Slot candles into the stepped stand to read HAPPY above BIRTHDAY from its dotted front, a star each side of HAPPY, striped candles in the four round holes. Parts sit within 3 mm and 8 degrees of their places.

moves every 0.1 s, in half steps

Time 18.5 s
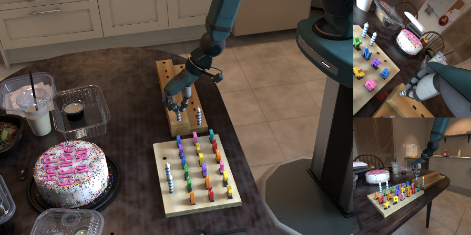C539 R488729540499600502403499476003t515537625i521552626m504558626e550596557

hold
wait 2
Rt501503499
Rt500501500i500499500m500499500
Rt500499500i500501500m500501500
Rt500496500i500504500m500504500
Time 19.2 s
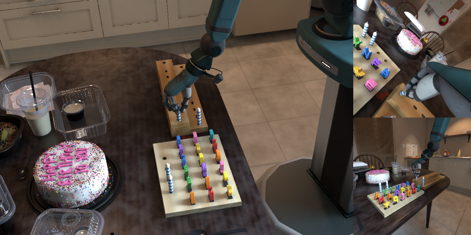C539 R488730540499600502403499476003t515537625i521552626m504558626e550596556

Rt500495500i500508501m500506500
Rt500489499i500516499m500510499
Rt500492500i500512500m500506500
Rt500495500i500507499m500503500
Rt500499500
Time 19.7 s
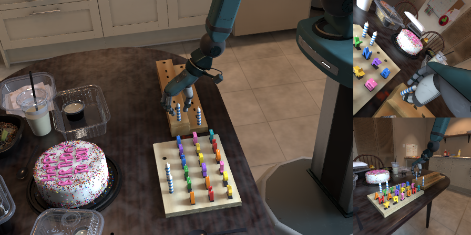C539 R488730540499600502403499476025t515527625i521567625m504567625e550596556

hold
R500496500
R500474500
R499448493500498500500
R493440463500492500500
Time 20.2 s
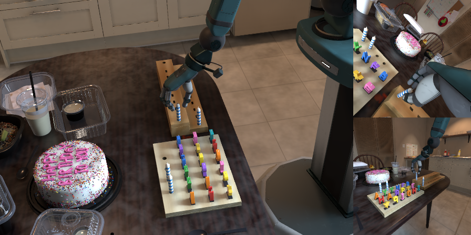C539 R488723538498600502403499475024t515527624i521566625m504567625e553593557

R488450431500486500500
R485472405498482499500
R484490393498482499500
R484500389498482499500
R485502387498482499500
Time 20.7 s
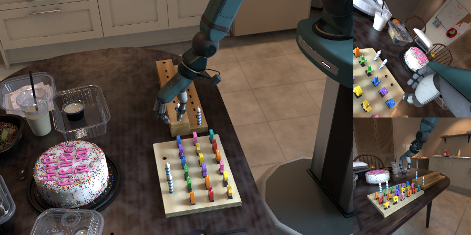C539 R484718514499600501408500460024t515527624i521566625m504567625e556593548

R485500385498482499500
R485500385498484499500
R486506388498484499500
R488516395498486499500
R492536428
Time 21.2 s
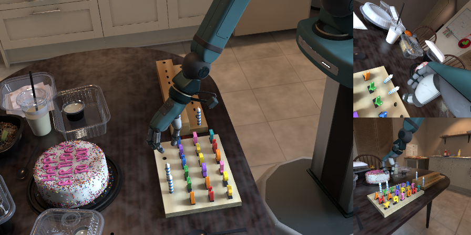C539 R480720486500600501415501448024t515527624i521566625m504567625e553601536

R495550463497496501500
R500540487
R502518496
R503504499500500500500
hold
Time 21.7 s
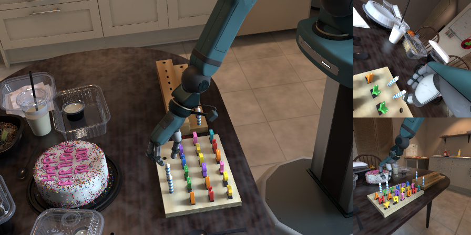C539 R480727483500600500415500447024t515527624i521566625m504567625e550607532

hold
hold
R500520500
R500540500
R500554500
R500550500
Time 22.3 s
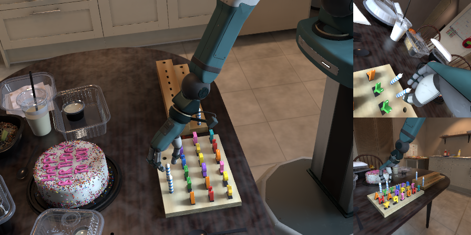C539 R480734483500600500415500447024t515527624i521566625m504567625e548611530

R501532503
R501514503
R500504500
hold
hold
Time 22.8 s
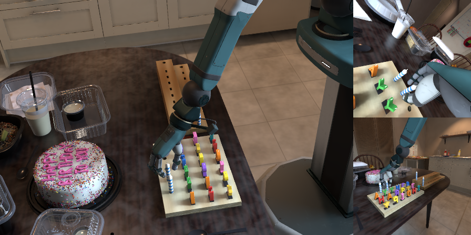C539 R480738483500600500415500447024t515527624i521566625m504567625e546615530

hold
Rt500506500i500496500m500495500
hold
Ri500495500m500495500
Rt500505500i500495500m500494500
Rt500505500i500495500m500495500
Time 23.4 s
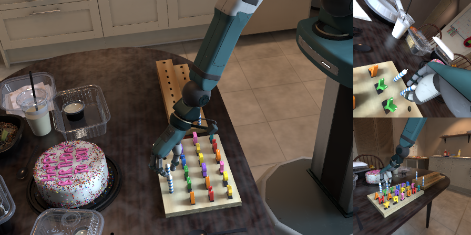C539 R480738483500600500415500447014t515533625i521562625m504562625e546615530

Ri500495500m500494500
Rt500505500i500495500m500494500
Rt500503500i500495500m500494500
Rt500501500i500497500m501499500
Rt500504498i500499499m501499498
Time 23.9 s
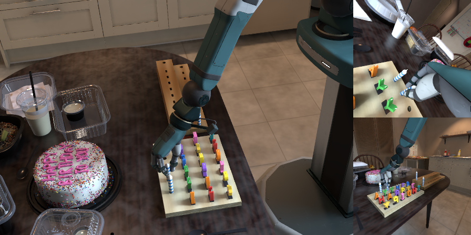C539 R480738483500600500415500447004t515536625i522556626m504555626e546615530

hold
hold
hold
hold
hold
hold
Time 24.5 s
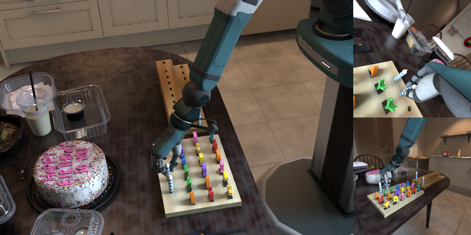C539 R480738483500600500415500447004t516537624i522557625m504556625e546615530

R500490500
R500474500
R499448502
R503420504
R517408521500502500500
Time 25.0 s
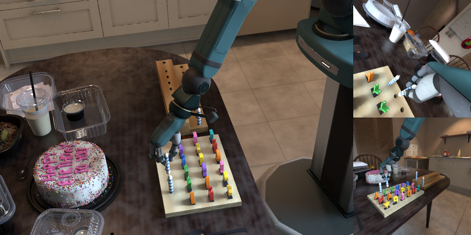C539 R480728484500600500415500447004t516537624i522557625m504556625e550608532

R536414546500504500500
R553428567500506500500
R560440579501508498500
R558450578501508498500
R549458565501506498500
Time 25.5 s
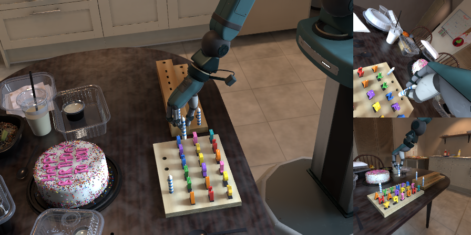C539 R494709501499600499412499452004t516537624i522557625m504556625e563589544

R533472547501504498500
R516488523
hold
hold
hold
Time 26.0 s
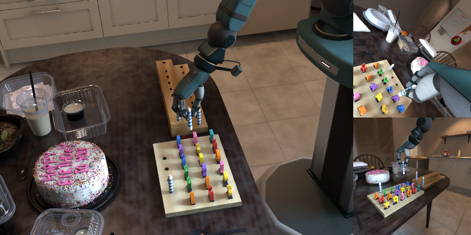C539 R497707505500600500412500453004t516537624i522557625m504556625e568584547

hold
R499500502500500500500
B500500495
B500500485
B500500473
B500500463
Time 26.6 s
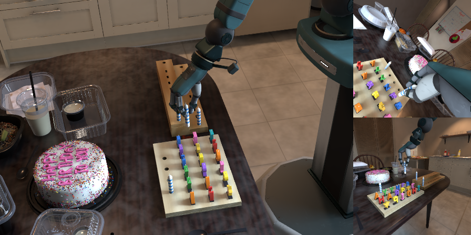C539 R494707510500600500410500457004t516537624i522557625m504556625e567584550

B500500453
R499500502 B500500444
B500500436
B500500429
B500500424
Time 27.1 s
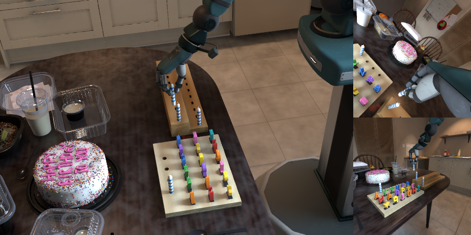C539 R484707538500600500403500476004t516537624i522557625m504556625e563584562

B500500420
R501498503 B500500417
B500500416
B500500417
B500500419
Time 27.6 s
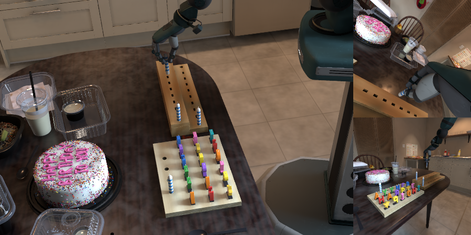C539 R479706581500600500400500506004t516537624i522557625m504556625e562584580

B500500423
B500500427
R500500500 B500500434
B500500442
B500500450
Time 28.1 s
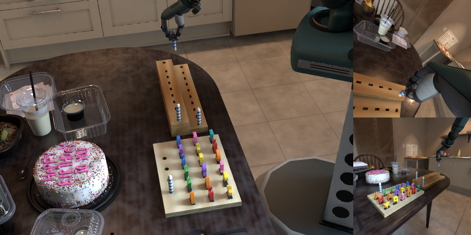C539 R485706614500600500404500529004t516537624i522557625m504556625e566584595

R500500500 B500500460
B500500471
B500500482
R500500500 B500500492
R499500497
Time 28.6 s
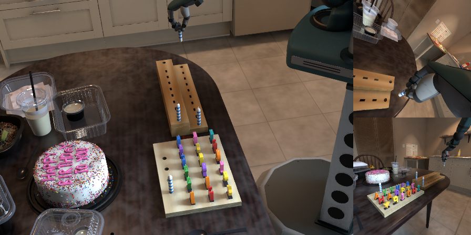C539 R490706630500600500408500539004t516537624i522557625m504556625e568584601

hold
hold
Rt501503500m500498500
hold
hold
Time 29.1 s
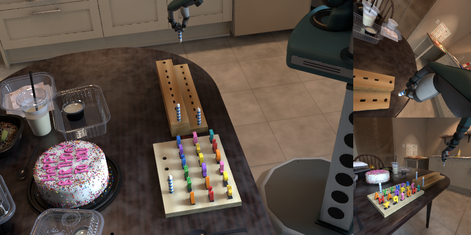C539 R490707630500600500408500539004t516537625i522557625m504556626e568584601

hold
hold
R501524498
R500552496501498503500
R499580493503498504500
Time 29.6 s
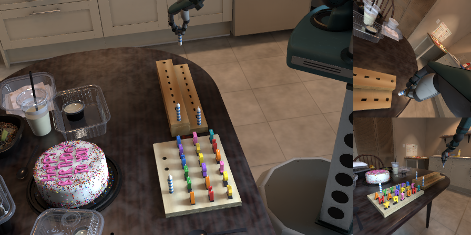C539 R490711629499600500408499539004t516537625i522557625m504556626e564587602

R499590493502498505500
R500584496503498504500
R499566497
R501538498
R501516498t499503499
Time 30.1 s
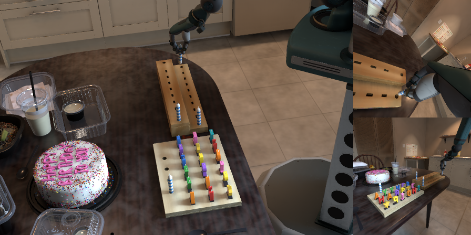C539 R490730628497600502407497537004t516537625i522557625m504556626e553598606

hold
R500500500
hold
R500500500
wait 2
R499502502503496495500
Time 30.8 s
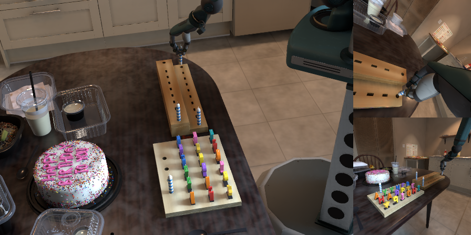C539 R490730628497600502407497537004t516537625i522557625m504556626e552598606

R499506502504490491500
R500508500503492493500
R500508500
R500510500
R500512500
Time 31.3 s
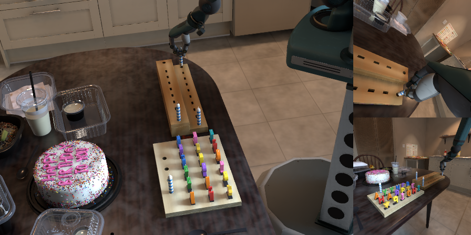C539 R490732628501600504406500533004t516537625i522557625m504556626e551599607

R500518500
R500522500
R500520500
R500514500
R500506500
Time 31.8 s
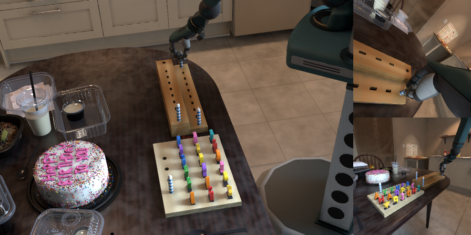C539 R490737628501600504406500533004t516537625i522557625m504556626e549603608

hold
hold
Rt500501500i500499500m500499500
R500502500t500499500i500501500m500500501
Rt500498500i500502500m500502500
Rt500496500i500505500m500505500
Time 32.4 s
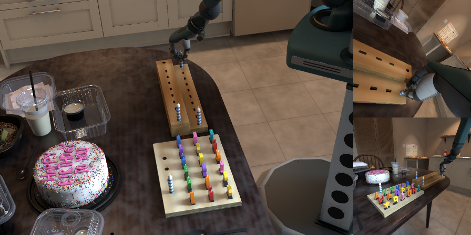C539 R490737628501600504406500533006t516536625i522557625m504556627e549603608

Rt500490499i500510500m500508498
Rt500491499i500508500m500510499
Rt499494500m500506500
Rm500503500
R500484500
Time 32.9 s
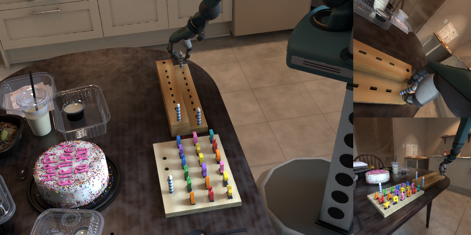C539 R490737628501600504406500533025t515527624i522567625m504566625e548603608

R500458500t500501500i499500500
R498430495
R499410484500496500500
R497420459500490500500
R494452422500484500500
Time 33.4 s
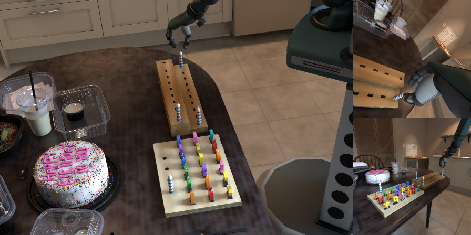C539 R489720624501600504405500530024t515527625i521567625m504566625e558591602

R491484396498480499500
R491498387498476499500
R493500384498476499500
R493500382498476499500
R492500381498476499500
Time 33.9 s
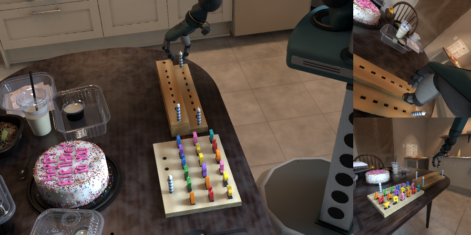C539 R488718597501600503401500510024t515527625i521567625m504566625e559588590

R492500381499474502500
R492500381499474502500
R493500382498476499500
R492500381498476499500
R492500379497476501500
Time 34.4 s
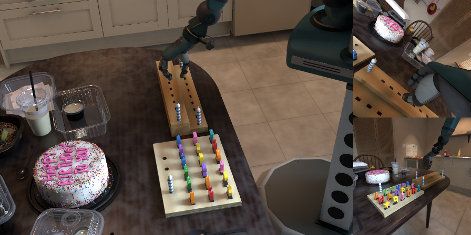C539 R486718571500600503401500490024t515527625i521567625m504566625e558589578

R494500380497476501500
R494500380498476499500
R493500382498478499500
R493500382498478499500
R496500381497478501500
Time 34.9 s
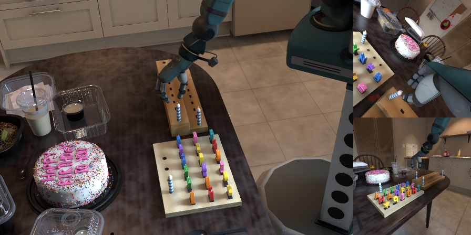C539 R484718539500600502405501467024t515527625i521567625m504566625e557592565

R496500381497480501500
R495500383498480499500
R495500383498482499500
R495500383497482501500
R495498383497482501500
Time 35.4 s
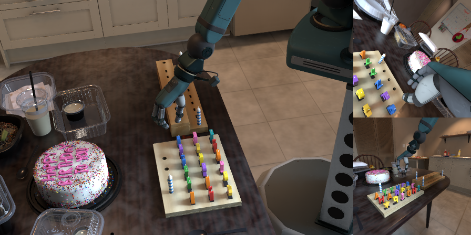C539 R483718509500600501413500451024t515527625i521567625m504566625e556598552

R496500386498484499500
R496500386498484499500
R496502386497484501500
R495508387497486501500
R497522408498490499500
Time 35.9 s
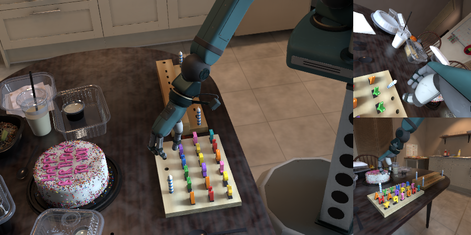C539 R481719480500600501420500439024t515527625i521567625m504566625e554608540

R499544442500494500500
R499546473499496502500
R502528492
R501508498
R502502501
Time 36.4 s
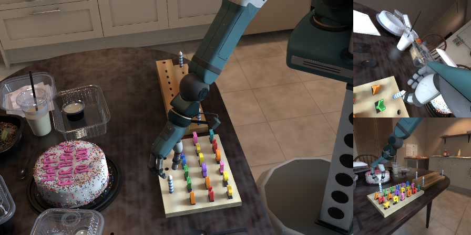C539 R481727472500600500423500437024t515527625i521567625m504566625e552616535

hold
hold
hold
R502520501
R504540502
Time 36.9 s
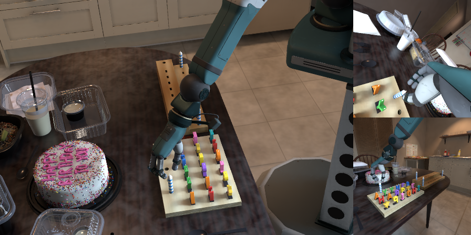C539 R481728472500600500423500437024t515527625i521567625m504566625e552617534

R504552500
R503548499
R502534501
R499516502
hold
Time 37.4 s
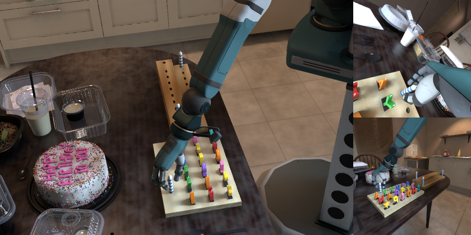C539 R482738472500600500423500437024t515527625i521567625m504566625e550623532

R500500500
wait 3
Rt500506500i500495500m500495500
R500500500
Ri500495500
Rt500505500i500495500m500495500
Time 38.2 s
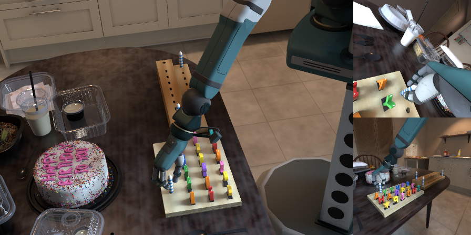C539 R482739472500600500423500437014t515533625i521562625m504562625e550623532

Rt500505500i500495500m500495500
Rt500505500i500495500m500495500
Rt500505500i500494500m500495500
Rt500501500i500494500m500495500
Rt500504498i500498499m500499499
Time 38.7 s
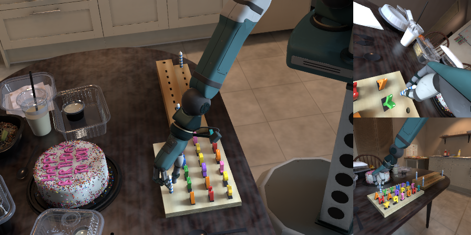C539 R482738472500600500423500437005t515536625i521556626m504556626e550623532

R500500500t500504498
Rm500501499
hold
hold
hold
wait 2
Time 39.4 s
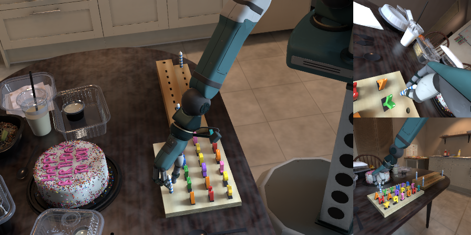C539 R482738472500600500423500437005t515537624i521557625m504557625e550623532

R500492500
R500476500
R500452500
R501430503
R504418515500502500500
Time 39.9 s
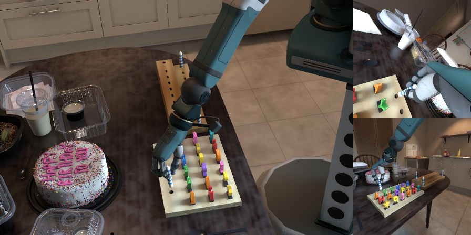C539 R482728472500600500423500437005t515537624i521557625m504557625e552617534

R512414536500504500500
R518420559500506500500
R524432575501508498500
R523444577501508498500
R520456567501508498500
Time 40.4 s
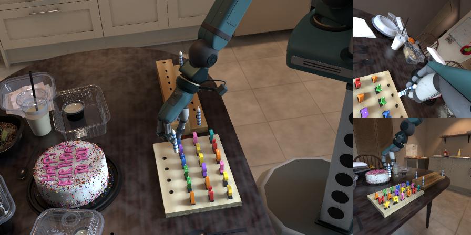C539 R487710488499600499419499442005t515537624i521557625m504557625e560598545

R511472547
R505488522
R501498507
hold
hold
R499498502500500500500
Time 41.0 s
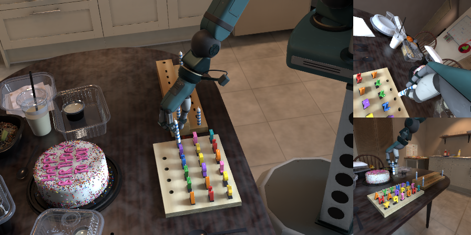C539 R488707493500600500418500443005t515537624i521557625m504557625e562594549

hold
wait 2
B500500497
B500500490
R499498502 B500500479
B500500468
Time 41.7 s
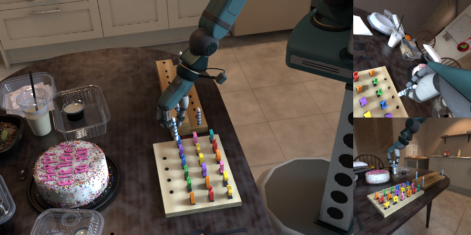C539 R485707496500600500416500445005t515537624i521557625m504557625e561594550

R498500504 B500500457
B500500448
R499500502 B500500439
B500500432
B500500426
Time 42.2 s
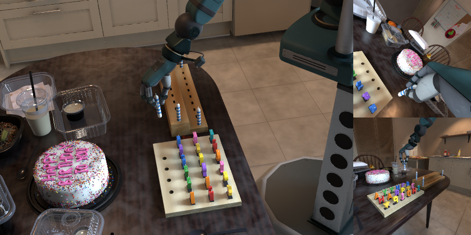C539 R474707521500600500408500460005t515537624i521557625m504557625e558594563

B500500422
R501500503 B500500418
R501500503500502500500 B500500417
B500500417
B500500418
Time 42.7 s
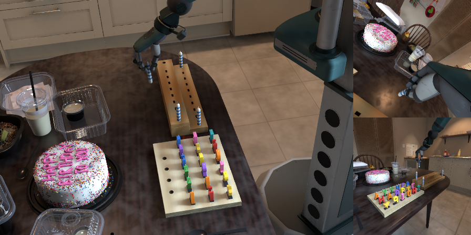C539 R465707571500600500400500492005t515537624i521557625m504557625e557594583

B500500421
B500500426
B500500432
B500500440
R500498500 B500500449
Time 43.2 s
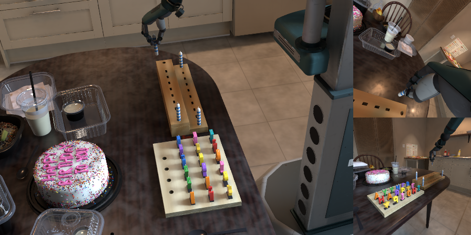C539 R469707609500600500401500515005t515537624i521557625m504557625e562594599

B500500459
R499500497 B500500469
B500500480
B500500491
R501498498
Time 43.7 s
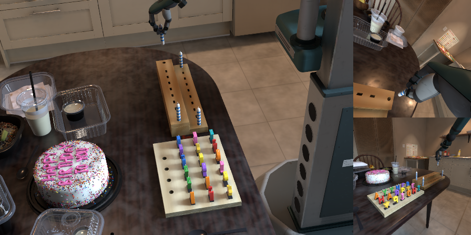C539 R474707627500600500404500527005t515537624i521557625m504557625e564594605

hold
R500500500500500500500
hold
R500500500
hold
hold
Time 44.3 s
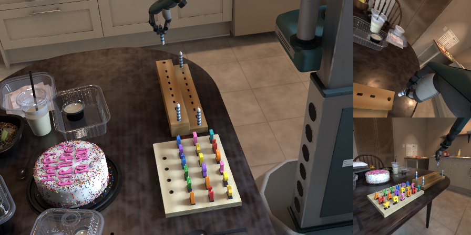C539 R474707626500600500404500527005t515537624i521557625m504557625e564594605

hold
R503528495505494504500
R502558490510488507500
R502576490510488507500
R500572496
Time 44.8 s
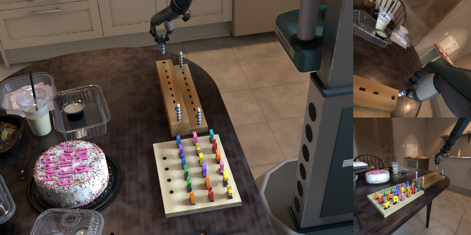C539 R474718625496600505402495521005t515537624i521557625m504557625e560598606

R501548498
R501520498
R503504499
hold
hold
hold
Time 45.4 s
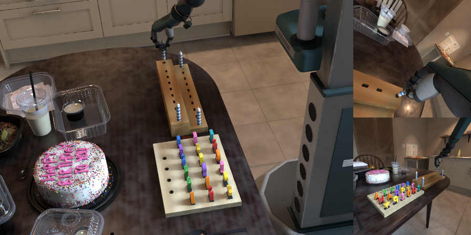C539 R474723625496600505402495520005t515537624i521557625m504557625e557602606

hold
R499506502
R499512502
R499514502
R500514500
R502520501
